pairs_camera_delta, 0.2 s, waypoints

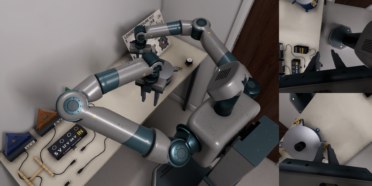R 6 -186 1437, 1 60 80, -100 -7 6, 17. L 50 38 1047, 1 60 80, 91 32 -25, 50. Base. Camera 1189, -1 -60 -80

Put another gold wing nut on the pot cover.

R: position x=+7 y=+2 z=+20 rotation rx=+0.0 ry=-0.6 rz=-0.9 grip=-17 | L: position x=+0 y=+0 z=+0 rotation rx=-0.1 ry=-0.1 rz=+0.0 | base forward=+0 left=+0 turn_left=+0.0
